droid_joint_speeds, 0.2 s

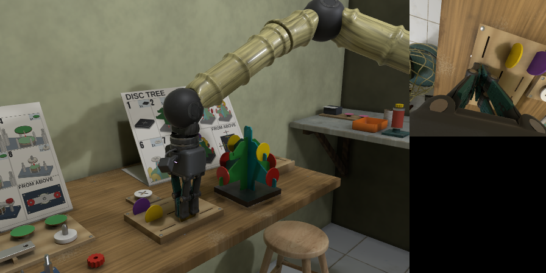R joints 117 -11 63 84 -57 -64 -4, 634 337 46, -1 1 -100, 99 -11 -1, 2. Torso joints 509. Camera 102 863 411, 65 -72 -25, -75 -67 -2

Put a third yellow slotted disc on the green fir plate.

[0.00, 0.00, 0.00, 0.00, 0.00, 0.00, 0.00, 1.00, 0.000]
